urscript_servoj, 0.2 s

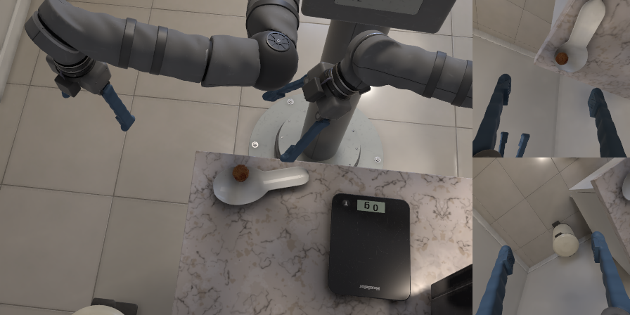R joints 101 -11 75 93 28 134 66, 454 -516 229, 0 0 -100, 36 93 0, 124. L joints 103 15 -92 118 -121 65 -154, 411 -165 170, 24 -57 -79, 92 39 0, 124. Camera 899 -172 1183, -37 -6 -93, -17 99 0
servoj([1.7691, -0.1918, 1.3170, 1.6234, 0.4866, 2.3391, 1.1537]) # right
rq_move(0) # right
servoj([1.8056, 0.2651, -1.5991, 2.0618, -2.1084, 1.1418, -2.6865]) # left
rq_move(0) # left

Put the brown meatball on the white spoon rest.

halt
